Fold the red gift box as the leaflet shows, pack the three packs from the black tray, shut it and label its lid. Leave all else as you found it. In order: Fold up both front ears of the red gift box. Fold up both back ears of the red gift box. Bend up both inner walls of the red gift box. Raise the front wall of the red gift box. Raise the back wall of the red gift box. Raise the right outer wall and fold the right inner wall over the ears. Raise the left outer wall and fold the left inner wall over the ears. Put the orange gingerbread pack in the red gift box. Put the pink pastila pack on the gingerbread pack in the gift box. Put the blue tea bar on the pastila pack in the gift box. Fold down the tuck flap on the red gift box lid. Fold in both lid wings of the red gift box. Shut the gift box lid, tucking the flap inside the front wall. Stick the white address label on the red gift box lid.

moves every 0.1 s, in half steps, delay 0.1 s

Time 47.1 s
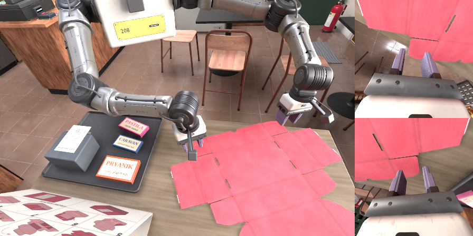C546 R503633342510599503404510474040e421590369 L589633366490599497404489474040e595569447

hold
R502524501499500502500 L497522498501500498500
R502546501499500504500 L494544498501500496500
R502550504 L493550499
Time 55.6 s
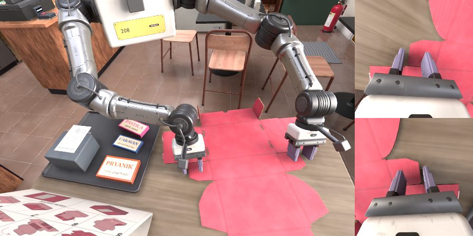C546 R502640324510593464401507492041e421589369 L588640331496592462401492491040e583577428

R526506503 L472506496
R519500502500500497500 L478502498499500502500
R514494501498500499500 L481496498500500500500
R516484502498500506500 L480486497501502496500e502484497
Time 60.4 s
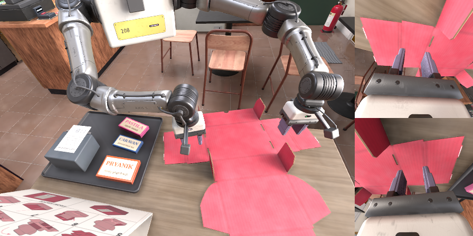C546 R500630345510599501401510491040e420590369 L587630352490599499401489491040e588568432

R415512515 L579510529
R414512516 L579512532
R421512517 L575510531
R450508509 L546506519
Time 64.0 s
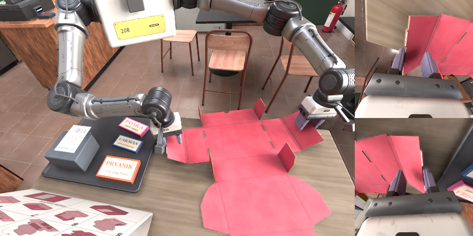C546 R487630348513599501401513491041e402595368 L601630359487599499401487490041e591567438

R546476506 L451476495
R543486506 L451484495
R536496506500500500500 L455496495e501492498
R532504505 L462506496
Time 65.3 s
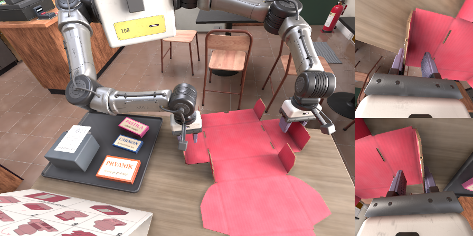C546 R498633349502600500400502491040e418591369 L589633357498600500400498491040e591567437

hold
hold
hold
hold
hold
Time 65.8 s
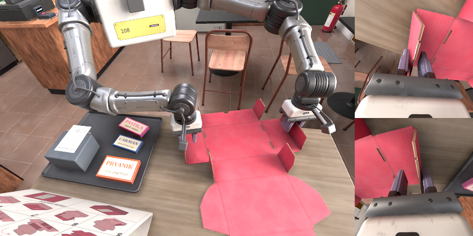C546 R498633349502600500400502491030e418591369 L589633358498600500400498491018e591567437

hold
hold
hold
hold
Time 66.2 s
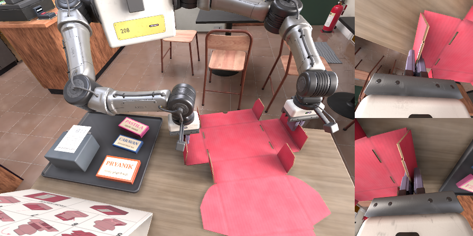C546 R495632348496600499401496490003e418590368 L592632358502600500401502490002e591566438

R525504510503502487500 L478504496498504509500
R517504508501502488500 L487504495499504507500
R508504506502502491500 L494502495501502506500
R500504503501502493500 L501502496500502503500
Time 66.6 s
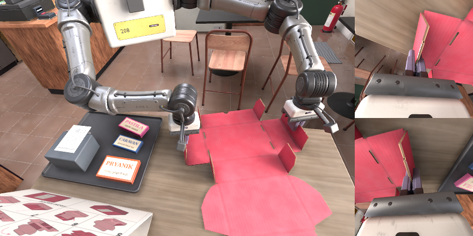C546 R495632348494600499401494490002e419590368 L592632358504600500401504490002e591566437

R488496503501502498500 L491494498501502498500
R475484503501502506500 L470482499502500494500
R457472499500500510500 L444472497502500491500
R444468497499500512500e460480484 L422468495500500490500
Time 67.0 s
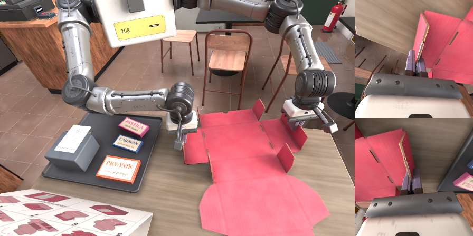C546 R493631349494600500401494491002e416590367 L590631357506600501401506491002e591566436

R438470497498500509500e451464475 L410470495500500490500
R440472499498500509500e447450471 L404472496501500493500
R449474501499500507500e453446473 L411476497501500496500
R460478499501500506500e466448478 L424480496501500496500
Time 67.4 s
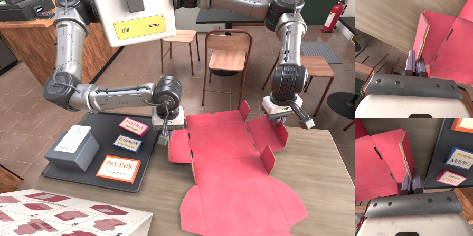C546 R480625348486599498401486491002e406583363 L573624357514599501401514491002e589563433

R483480502501500506500e490460487 L438482497501500496500
R510476503498500509500e522462492 L450478496501500493500
R531476506500500510500e542462495 L461478498501500493500
R532482505501500506500e541466496 L467486497501500496500
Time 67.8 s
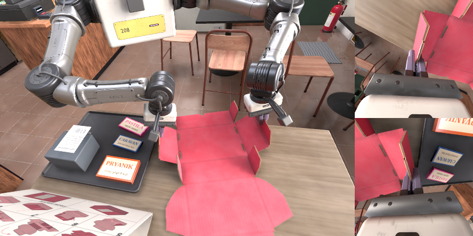C546 R476619348478598498403478491002e406571359 L559619356523597502403523491002e586561427

R525492504502500501500 L476494499
hold
hold
R506506502501500496500
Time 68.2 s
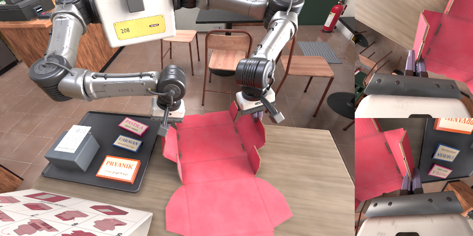C546 R479617349474597497404474491002e410568359 L556616356525597502404526491002e585560425

hold
R499506502502500491538 L502510501499500507540
R487510500502500484500 L513514503499500514540
R476514499503500477500 L523516503498500522540
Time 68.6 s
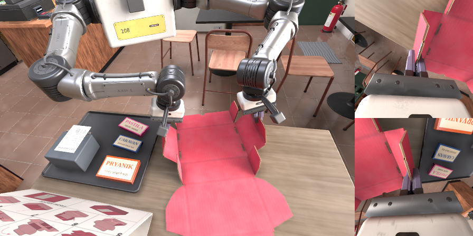C546 R479617349477597498403476491002e410568359 L557617356524597502403524491002e585560425

R470516499504500472500 L528516504498500529540
R470504497502500471500 L530504503497500530540
R474484497502500471500 L530486503498500529540
R481466498503500477500 L522466502497500523540e516484525
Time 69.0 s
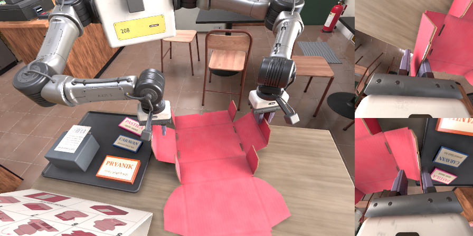C546 R472618348498600499400498491040e392573359 L563618357502600501400502491028e590562433

R491454498502500484500 L508454499499498514540
R503452500 L500450497499498507540
R512456501501500496500 L490454497499500504534
R526466505501494498500 L475466493499508502500
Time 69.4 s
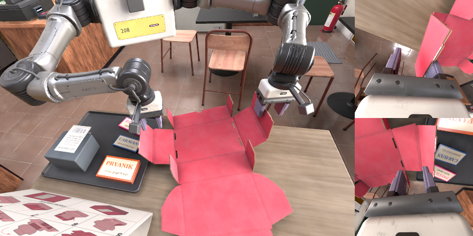C546 R472608348506600500401506491040e389570358 L563608356494600499401494491065e591558435

R543484511499482502500 L456486488500520497500
R560500514498472506500 L440500486499528494500
R570508517498468506500e578490500 L431508484499532494500
R574512522498468506500e580492505 L430514483499532494500
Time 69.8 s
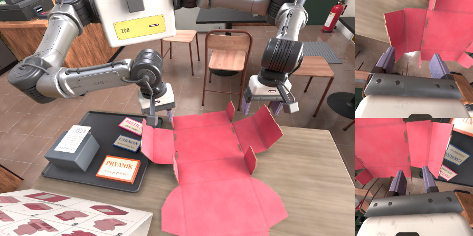C546 R484607351503600501404503473040e401568358 L552607354496600500400497509080e587558428

R567514525498468506500e575494508 L432516480501532493500
R556518529497464508500 L441518482499538494500
R541520535494454508500 L455522483500552497500
R528522542491448508500 L471528485500562500500e482504478
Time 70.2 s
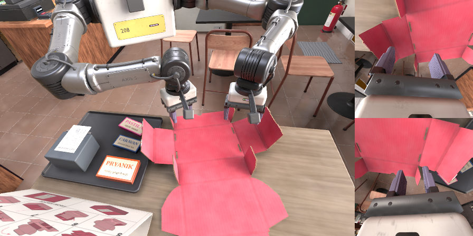C546 R495610356499600499412498452040e413567359 L540610350500600500405500532080e582559421

R520524549491444508500 L477530484500566500500
R517524549491444508500 L480528484500566500500
R516526551491444508500 L480530484500568500500
R516524551490446510500 L482530484500566500500
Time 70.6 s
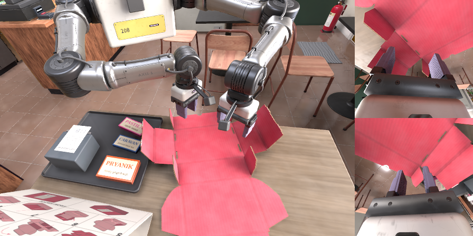C546 R500615367494599489443488419040e422567362 L535617346500600500436500577080e577562416

R516524551490446510500e531494509 L480530484499566502500
R517524549491446508500e533494510 L482530484500566500500
R517526549493444509500e534494512 L483532486500568500500
R516528548491444511500 L486536489500552500500
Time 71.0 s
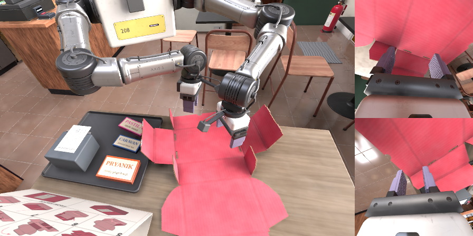C546 R503620377494598481475480405040e427567363 L532622343500600500474500596080e574564413

R515532545491446508500 L492542494500526500500
R512546537492458507500 L497548498
R505564527498478503500 L498552499
R502560517 L500542500
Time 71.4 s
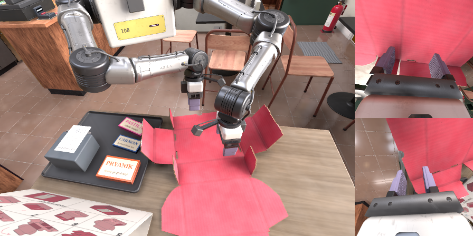C546 R506629385495596473510474404040e433568366 L530632342500600500491500600080e571568411

R501532506500500500500 L500520500
hold
L501498498
hold
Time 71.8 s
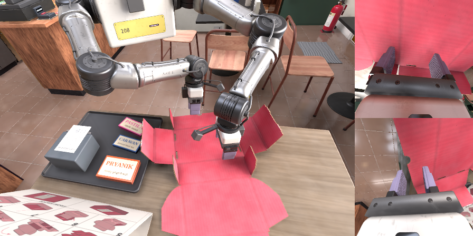C546 R506635387496596473511474404040e435572368 L530636342500600500491500600080e570571411

R492508497 L493508499e495500496
R483526492 L485524496e486506489
R480538490 L484532495
R487536490 L488528499
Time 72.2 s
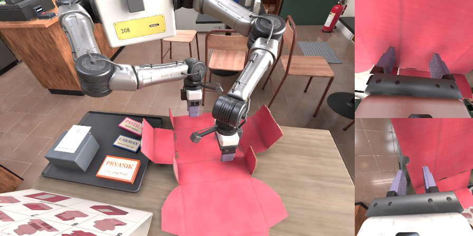C546 R504638385496596474511474404040e433573367 L528639341500600500491500600080e569572410

R500524490 L497522500500498500500
R504510488 L503520500
R500502487 L503524500
R498500486
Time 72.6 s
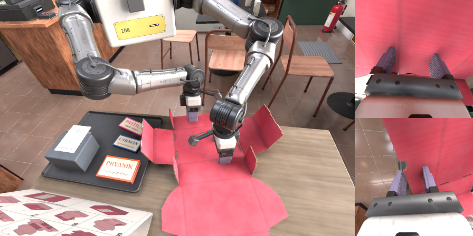C546 R503642383496596474511474404040e432576368 L527641341500600500491500600080e567574409

R500496490
R500488490
R500476490 L502524504
R500464487
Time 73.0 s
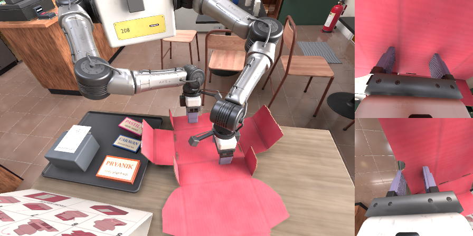C546 R503641382495596474511475404040e431576367 L527641341500600500490500600080e567574409

R502456481
R503452474
R505452468e496462489
R505456461
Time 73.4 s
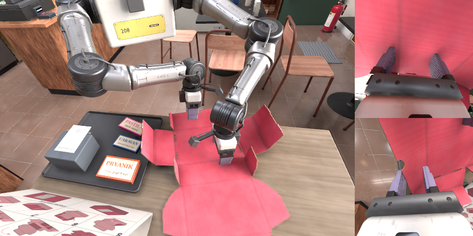C546 R503633379495597474511475404040e430571365 L527641341500600500490500599080e567574409

R505468455506500499500
R505486455522502502500
R504506462530504503500
R500528480532502502500
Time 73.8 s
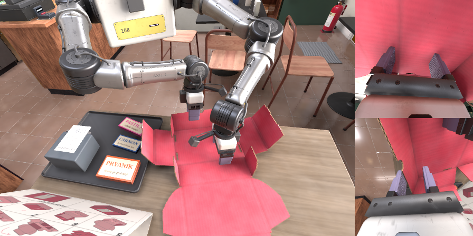C546 R504627371494599485510486402040e428567364 L527641341500600500490500599080e567574409

R497530498524502501500
R497518500512502501500
R497508500
hold
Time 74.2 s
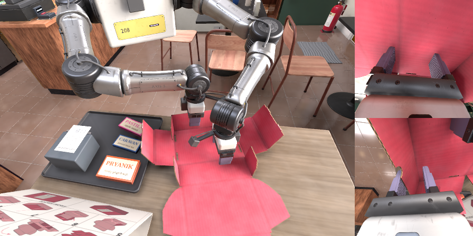C546 R505631370493600500510500400040e427572364 L527641341500600500490500599080e567574409

hold
R497504498500500500460
L501522506
L501520506
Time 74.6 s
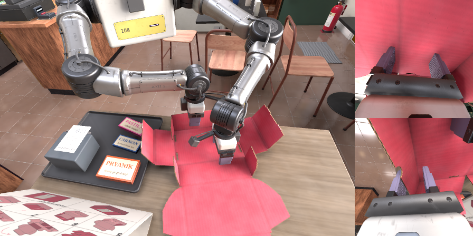C546 R505631370493600500510501401040e427572364 L527641341500600500490500599080e567574409

hold
hold
hold
L501514506
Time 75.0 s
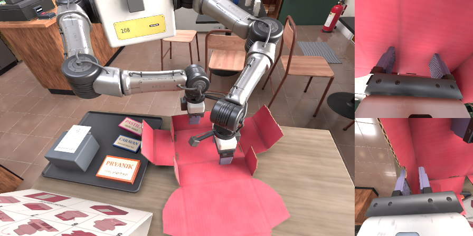C546 R505631370494600500510500401019e427572364 L527641341500600500490500599080e567574409

R498506499 L501490506
R498510499499502502500 L502458504
R498514503 L510436485
R498518503 L519434466
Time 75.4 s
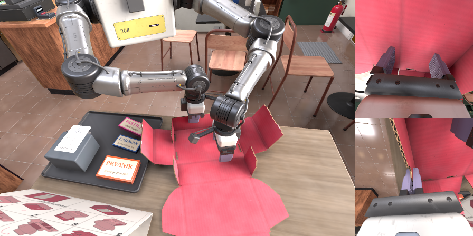C546 R505631370494600498510499401002e427572364 L528634340500600500490500599080e568570409

L523442457
L532450459
L546466465498500493500
L557480469495502483500e493478489
